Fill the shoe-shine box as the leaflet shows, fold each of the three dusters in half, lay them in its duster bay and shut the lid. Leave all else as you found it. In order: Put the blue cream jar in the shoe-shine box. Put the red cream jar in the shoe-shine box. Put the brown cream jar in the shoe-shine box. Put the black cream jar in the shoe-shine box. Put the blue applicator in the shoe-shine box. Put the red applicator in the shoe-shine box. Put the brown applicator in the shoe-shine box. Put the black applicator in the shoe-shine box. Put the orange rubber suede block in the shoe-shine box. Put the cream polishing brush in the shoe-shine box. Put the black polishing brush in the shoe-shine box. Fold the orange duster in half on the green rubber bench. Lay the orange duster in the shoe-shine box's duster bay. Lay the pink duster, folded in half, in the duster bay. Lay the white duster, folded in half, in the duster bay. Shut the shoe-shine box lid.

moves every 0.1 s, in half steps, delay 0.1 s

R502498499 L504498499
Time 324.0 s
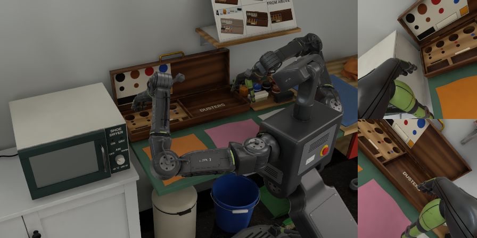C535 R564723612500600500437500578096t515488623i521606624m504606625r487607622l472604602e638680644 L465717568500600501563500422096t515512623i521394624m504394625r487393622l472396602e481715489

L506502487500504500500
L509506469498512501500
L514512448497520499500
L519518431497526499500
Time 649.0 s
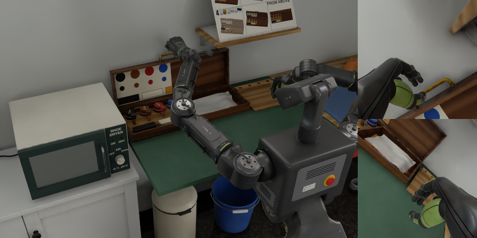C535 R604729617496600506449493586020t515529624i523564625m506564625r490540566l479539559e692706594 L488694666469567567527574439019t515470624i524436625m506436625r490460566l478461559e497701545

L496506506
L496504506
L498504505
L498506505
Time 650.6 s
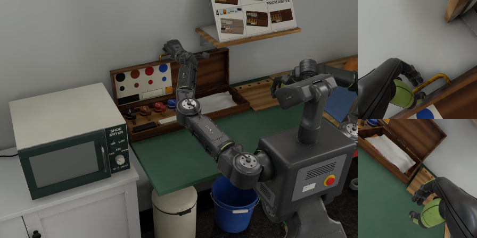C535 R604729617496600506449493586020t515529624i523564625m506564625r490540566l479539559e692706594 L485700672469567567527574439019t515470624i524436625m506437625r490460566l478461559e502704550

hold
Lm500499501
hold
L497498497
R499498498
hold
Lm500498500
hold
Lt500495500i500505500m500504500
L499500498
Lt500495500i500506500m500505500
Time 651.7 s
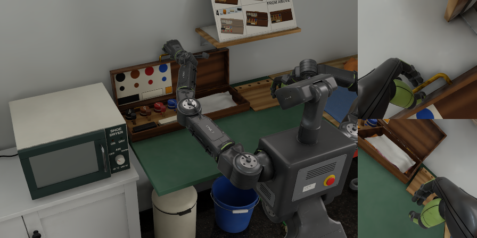C535 R604729617496600506449493586020t515529624i523564625m506564625r490540566l479539559e692707594 L484700672469567567527574439015t515468625i524438626m506439625r490460566l478461559e502704550

Lt500495500i500506500m500505500
Lt500495500i500506500m500503500
Lt500499499i500502499m500501499
Lt501494498i499505498m500504498r500500499
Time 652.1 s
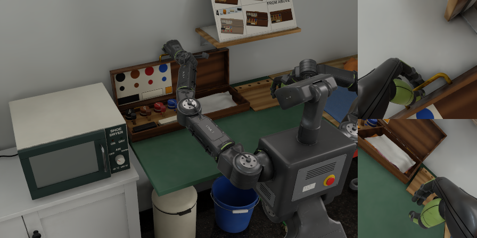C535 R604729617496600506449493586020t515529624i523564625m506564625r490540566l479539559e692707594 L484700673469567567528574439007t515464625i524442627m507442626r490460566l478461559e502704551

Lt501487495i498508496m499507496r500500497l501500498
Lt502483494i498510496m499509496
L500498496r500500497l501499497
L499498496r500500497
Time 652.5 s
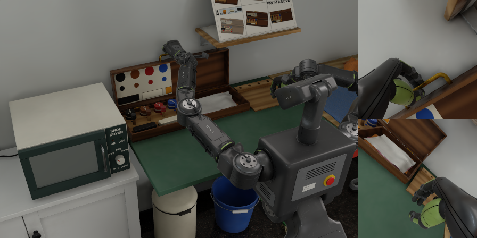C535 R604729617496600506449493586020t515529624i523564625m506564625r490540566l479539559e692707594 L484701673469567567528574439005t515463624i524443625m506443625r490460564l479461558e502704551

L499500498l501500498
Lr500500497l500500498
hold
Lr500499497l500500498
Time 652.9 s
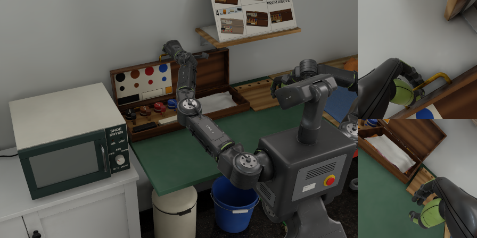C535 R604729617496600506449493586020t515529624i523564625m506564625r490540566l479539559e692706594 L484701673469567567528574439005t515463624i524443625m506443625r490460560l479460555e503705551

hold
Lr500499497l500499498
hold
hold
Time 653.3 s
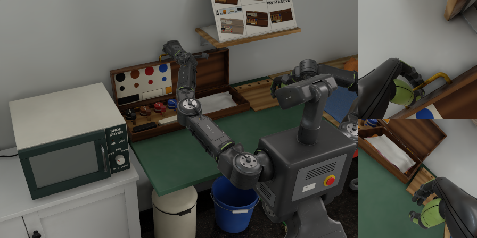C535 R604729617496600506449493586020t515529624i523564625m506564625r490540566l479539559e692707594 L484701673469567567527574439005t515463624i524443625m506443625r490459557l478459552e503705551

Lr500499499l500499499
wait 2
L501498491e495494491
L505496485
L509494477
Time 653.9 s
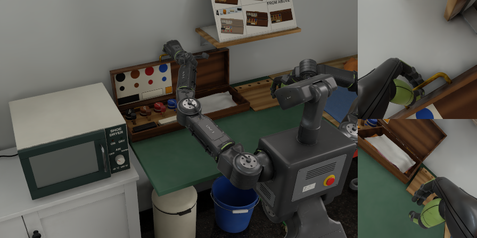C535 R604729617496600506449493586020t515529624i523564625m506564625r490540566l479539559e692707594 L485701672469567567527574439005t515462624i524443626m506443625r490458556l478458551e502704550

L510494470
L511494468
L512494470
L512496470
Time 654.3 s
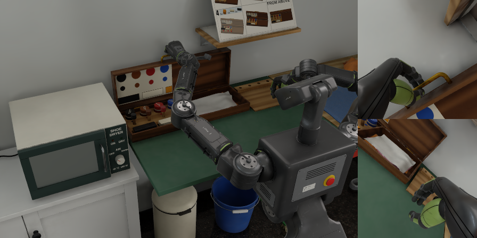C535 R604729617496600506449493586020t515529624i523564625m506564625r490540566l479539559e692707594 L487699666469567568527574439005t515462624i524443625m506443625r490458556l478458551e496703545

L512498470
L511498472
L508498476
L505498485
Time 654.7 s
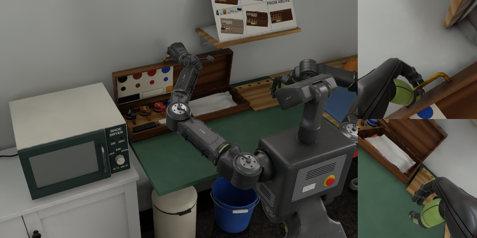C535 R604729617496600506449493586020t515529624i523564625m506564625r490540566l479539559e692707594 L489699662469567568527574439005t515462624i524443625m506443625r490458556l478458551e492704542

hold
hold
L503498486
L510498475
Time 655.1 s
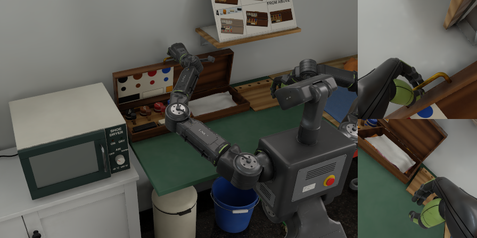C535 R604729617496600506449493586020t515529624i523564625m506564625r490540566l479539559e692707594 L490699660469567567527574439004t515462624i524443625m506443625r490458556l478458551e491704541

L514500465e480496476
L517502459
L518504457
L516504458
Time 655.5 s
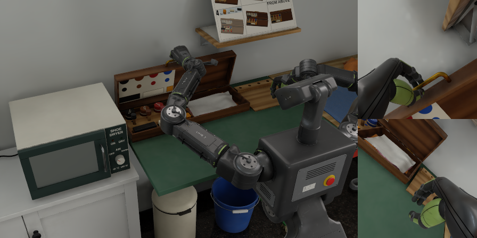C535 R604729617496600506449493586020t515529624i523564625m506564625r490540566l479539559e692707594 L494700652469567567527574439004t515462624i524444625m506444625r490458556l478458551e486704535

L516506458
L516508458
L516510458
L517510459e484502476
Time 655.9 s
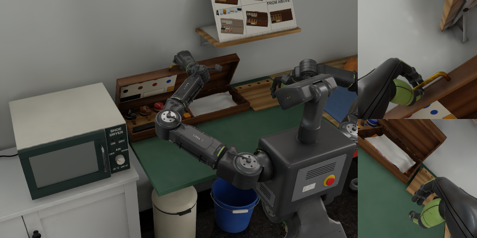C535 R604729617496600506449493586020t515529624i523564625m506564625r490540566l479539559e692707594 L497702645469567567527574439003t516462624i524444625m506444625r490458556l478458551e483705531

L517512459e484502476
L517514459e485504478
L517514459e486508480
L515516460t500485494m500505497r499499499e489508483
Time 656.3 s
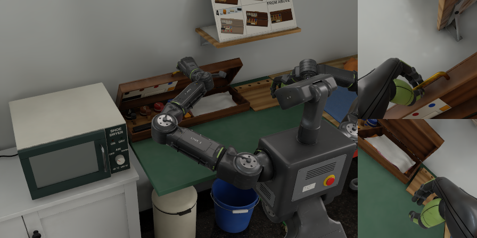C535 R604729617496600506449493586020t515529624i523564625m506564625r490540566l479539559e692707594 L501706636469567568527574439003t516462624i524445625m506445624r490458556l478458551e479706526

L516518462e489508483
L516518462e489508483
L513516467
L511514472
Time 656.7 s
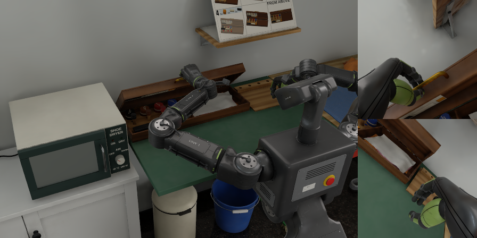C535 R604729617496600506449493586020t515529624i523564625m506564625r490540566l479539559e692707594 L504711629469567567527574439002t516462624i524445625m507445624r489457556l478458551e477708522

L507506480
hold
hold
L500492496502502499500
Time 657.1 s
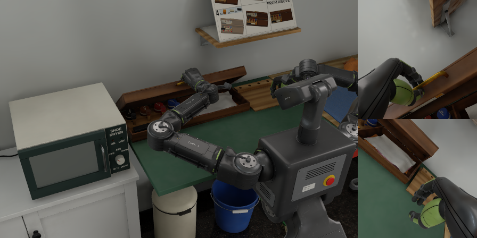C535 R604729617496600506449493586020t515529624i523564625m506564625r490540566l479539559e692707594 L505713627469567567527574439002t516462624i524445625m507445624r489457556l478458551e476709521

hold
hold
L503500490
L506510483
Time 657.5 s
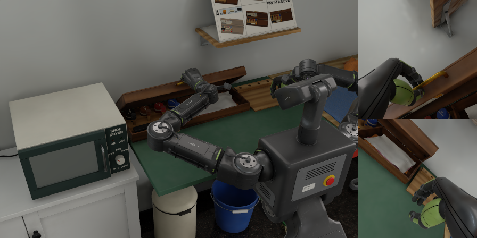C535 R604729617496600506449493586020t515529624i523564625m506564625r490540566l479539559e692707594 L505714627470567568527575439002t516462624i524445625m507445624r489457556l478458551e476710521

L510518475
L511524472t499485495m499504499
L513526472
L513528472
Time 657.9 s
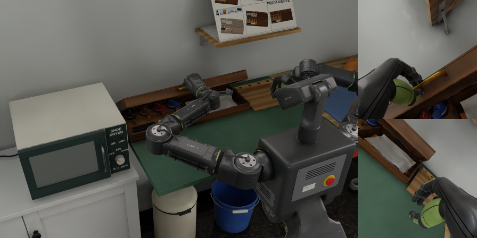C535 R604729617496600506449493586020t515529624i523564625m506564625r490540566l479539559e692707594 L507718623470567568527575439000t516460623i524445625m506445624r489457556l478458551e475712519

L511530472e497508493
L511530472
L510530475
L510532477t498487494m500505497
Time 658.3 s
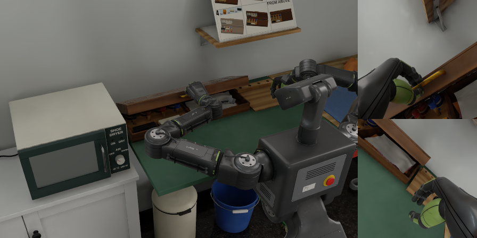C535 R604729617496600505449493586020t515529624i523564625m506564625r490540566l479539559e692707594 L509727618470566568527575439000t516460624i524445625m506445625r489457556l478458551e474716517

L510534477
L509534477t498487495i498509497m500506498
L507530480
L506528483
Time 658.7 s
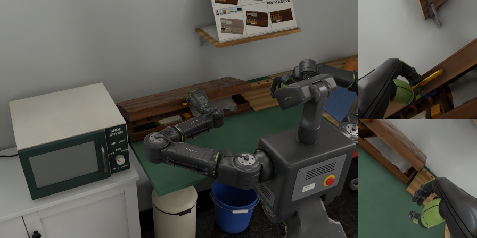C535 R604729617496600505449493586020t515529624i523564625m506564625r490540566l479539559e692707594 L511735614470567568527575439000t515459623i524445625m506446625r489457556l478458551e473720516

L505524485e499506498
L504518488
L503506490
hold
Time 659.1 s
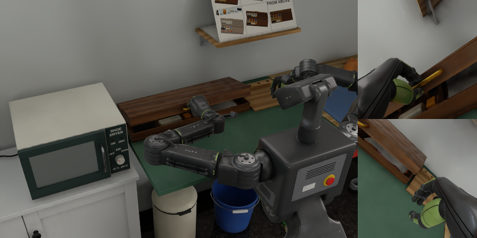C535 R604729617496600506449493586020t515529624i523564625m506564625r490540566l479539559e692706594 L511739613470567568527575439000t515459623i524446625m506447625r489457556l478458551e473721516

hold
hold
L500504496
L502514495
L502522493
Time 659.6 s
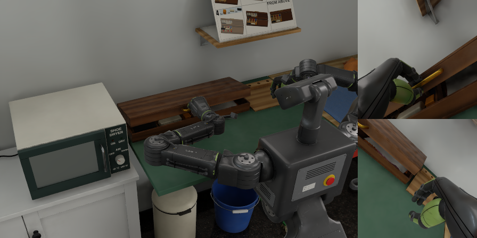C535 R604729617496600506449493586020t515529624i523564625m506564625r490540566l479539559e692707594 L512740613469566568527575439000t515458623i524446625m506447624r489457556l478458551e473722516

L501524491
L502520493
L502516493t499488495i498509497
L500508496
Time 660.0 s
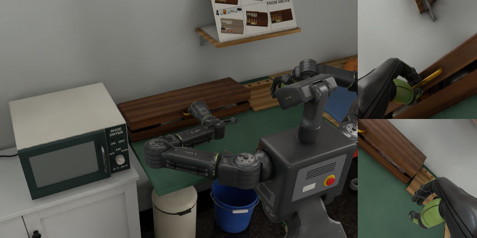C535 R604729617496600506449493586020t515529624i523564625m506564625r490540566l479539559e692707594 L512745612469566568527575439000t515458623i524446625m506448624r489457556l478458551e473725516

hold
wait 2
L500502496
L500506496
L500506496
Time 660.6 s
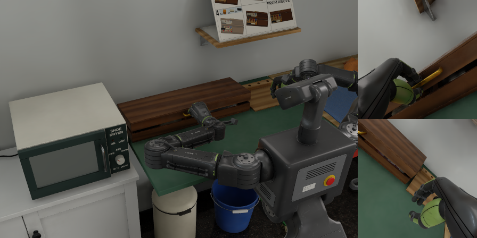C535 R604729617496600506449493586020t515529624i523564625m506564625r490540566l479539559e692707594 L512746611469566568527575439000t515458623i523446625m506448624r489457556l478458551e473726516

L500506496
L500506496
L500508496
L500506496
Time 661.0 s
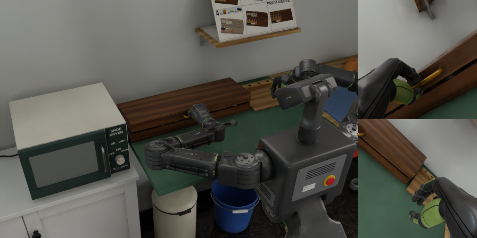C535 R604729617496600506449493586020t515529624i523564625m506564625r490540566l479539559e692707594 L512748611469566568527575439000t515458623i523446625m506448624r489457556l478458551e473727516

L500506496
L500506496
L499506496
L499506496
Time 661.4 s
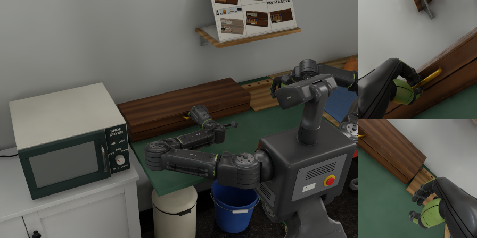C535 R604729617496600506449493586020t515529624i523564625m506564625r490540566l479539559e692707594 L512750611469566568527575439000t515458623i523446625m506448624r489457556l478458551e473728516

L500508496i498510496
L500510496m500505497e501496504
L500510496497500499500e501494504
L501496497498500501500t502489496e500502500
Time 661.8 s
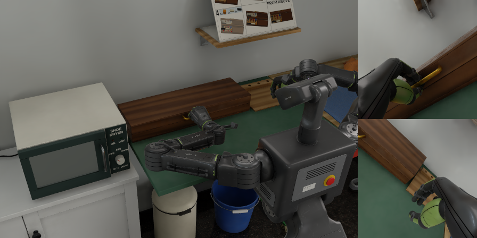C535 R604729617496600506449493586020t515529624i523564625m506564625r490540566l479539559e692707594 L512751611469566569527575440000t515455622i524446625m506448624r489457556l478458551e473728516

Li497510496e499506498
hold
Li498509497
hold
hold
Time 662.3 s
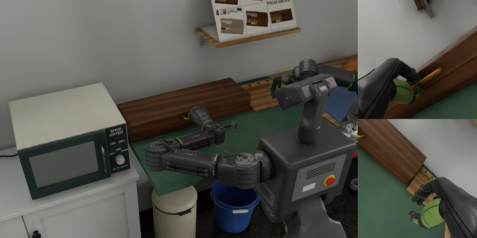C535 R604729617496600506449493586020t515529624i523564625m506564625r490540566l479539559e692706594 L512751611469566568527575439000t515456623i524446626m507448624r489457556l478458551e473729516

L500500496
L501502497
L501504497
L501504497497500499500
hold
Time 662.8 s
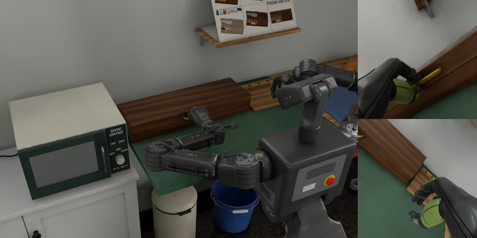C535 R604729617496600506449493586020t515529624i523564625m506564625r490540566l479539559e692706594 L512751611469567568528575439000t516455622i524446626m507448624r489457556l478458551e473729516

L501504497
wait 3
Lt500494498i499505498m499503499
L501502497t500501500i500501500m500501500
Lt500502500i500498500m500498500
L501500497t500504500i500496500m501496500
Lt500508500i500491499m500492500r500501502l500501501
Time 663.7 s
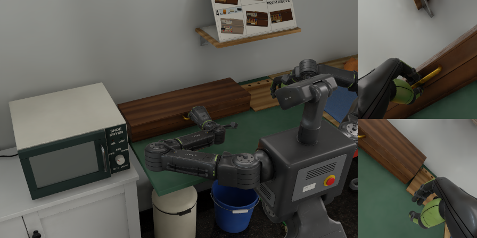C535 R604729617496600506449493586020t515529624i523564625m506564625r490540566l479539559e692707594 L512751611469567567528574439000t516457623i525444626m506447624r489457556l478458551e473729516

L501498497t499509501m500492501r500502506l501502505
L501496497t499508502i499495500r500501504l500501503
Lt500505501i499500500m500497501r501502504l501501505
Lt500503501r500501505l501501504
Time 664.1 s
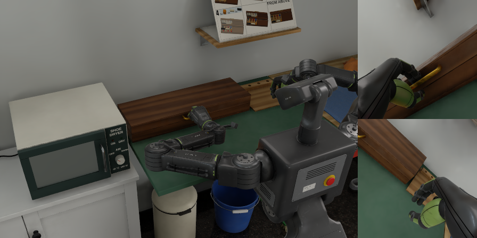C535 R604729617496600506449493586020t515529624i523564625m506564625r490540566l479539559e692707594 L512751611469567567528574439015t515467624i524436625m507439625r490459560l478460555e473729516

hold
L500496496r500499503l500501502
L505490490r500500502l500500501
L507484485r500500501
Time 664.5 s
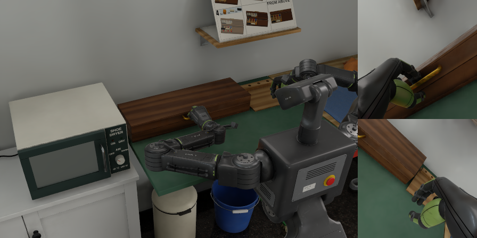C535 R604729617496600506449493586020t515529624i523564625m506564625r490540566l479539559e692706594 L512751610469567567528574439016t515469624i524437625m507438625r490460565l478461559e473729516

L509480479
L509480479
L509480479
L507482480
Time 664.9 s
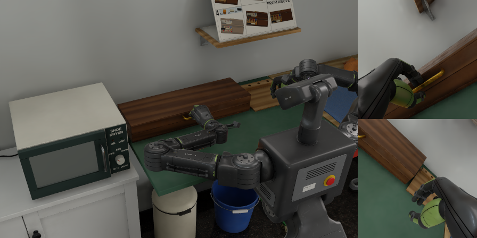C535 R604729617496600506449493586020t515529624i523564625m506564625r490540566l479539559e692706594 L514746606469567567528574439017t515469624i524437625m507437625r490460566l478461559e473727514

L504488488
hold
hold
L501498497
Rt500494500i500507500m500506500 L501496497t500506500i500495500m500494500
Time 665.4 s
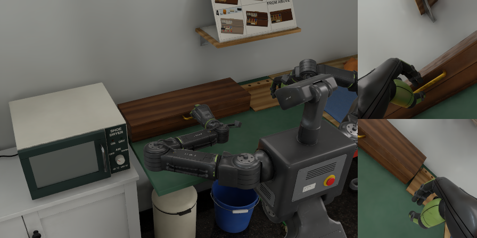C535 R604729617496600506449493586020t515529624i523564625m506564625r490540566l479539559e692707594 L515745605469567567528574439017t515469624i524437625m507437625r490460566l478461559e472727514

R501496497t500482500i500518500m500518500 L503488492499502498500t500518500i500483500m500482500
R503494497t500471500i500529500m500528500 L506480487497502497500t500529500i500472500m500473500
R505490496t500468500i500531500m500534500 L509472479493502498500t500533500i500466500m500467501
R507490495t500475498i500522499m500525499 L510466475490502497500t500526498m500473499e495470491
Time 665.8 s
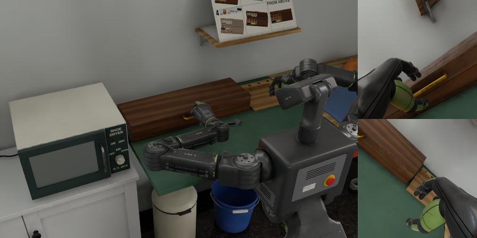C535 R604728616496600506449493586077t515501625i524593626m506593626r490540566l479539559e692706594 L516742602471570566528572436073t515497626i524408626m507410626r490460566l478461559e472725513

R505490496t500486498i500510499 L509462473490502495500t500515498e494466489
R505490496i500505499e501496497 L505464473490502495500t500506498i500495498e494468485
R505490496m500501500e501498497 L498468471485502495500i500497499
R507490495 L492470467483502494500
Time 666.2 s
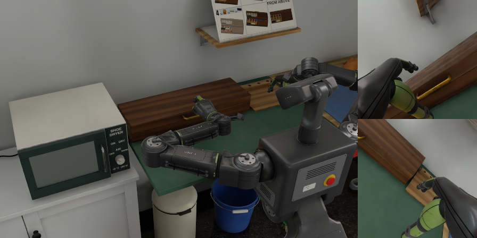C535 R605727616496600506449493586096t515488623i524605624m506606625r490540566l479539559e692706594 L517736597474575561529566431096t515511623i524396625m507394625r490460566l478461559e471719511

R507490495 L488470464483502494500
R505490496 L487472464482502492500
R505490496 L487474466482504492500
R505490496 L487474466482504492500
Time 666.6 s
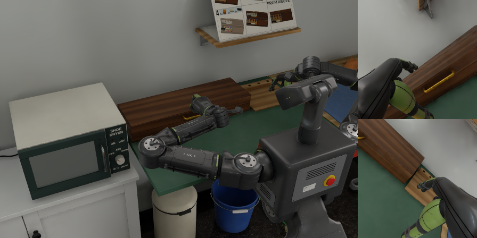C535 R607725616496600506449493586096t515488623i524606624m506606625r490540566l479539559e693705593 L515730590479584551531555422096t515512623i524394624m507394625r490460566l478461559e469714504

R505490496 L485474465483502494500
R505490496 L485472465483502494500
R507490495 L487474464482502492500
R507490497 L487474466482502492500
